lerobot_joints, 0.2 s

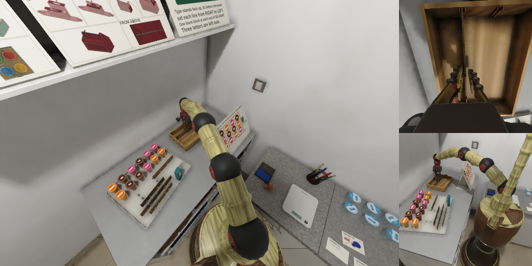R joints -1 64 11 42 1 63 63, 850 18 875, -1 1 -100, -88 -47 0, 15. Torso joints 259. Base. Camera 57 167 1748, 62 -21 -76, -32 -95 0
{"j1.pos": -0.9, "j2.pos": 63.7, "j3.pos": 11.1, "j4.pos": 42.1, "j5.pos": 0.9, "j6.pos": 63.1, "j7.pos": 62.6, "grip.pos": 11, "t1.pos": 259.1, "forward.pos": 0.0, "left.pos": 0.0, "turn_left.pos": 0.0}

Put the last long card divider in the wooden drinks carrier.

{"j1.pos": -0.9, "j2.pos": 62.9, "j3.pos": 11.0, "j4.pos": 42.6, "j5.pos": 0.9, "j6.pos": 63.5, "j7.pos": 62.7, "grip.pos": 12, "t1.pos": 259.1, "forward.pos": 0.0, "left.pos": 0.0, "turn_left.pos": 0.0}
